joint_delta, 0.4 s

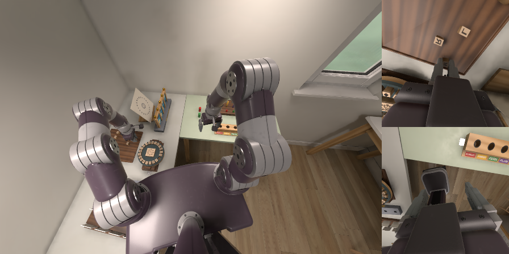R joints 4 2 43 108 0 27 -4, 358 -208 1008, 0 0 -100, 0 -100 0, 94. L joints 12 56 22 80 -1 21 71, 479 280 834, 0 1 -100, 99 -13 0, 16. Torso joints 789. Base. Camera 9 -15 1650, 50 -12 -86, -23 -97 0

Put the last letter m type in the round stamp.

R500499500501500500500500 L498447502538500513482484 B500500500
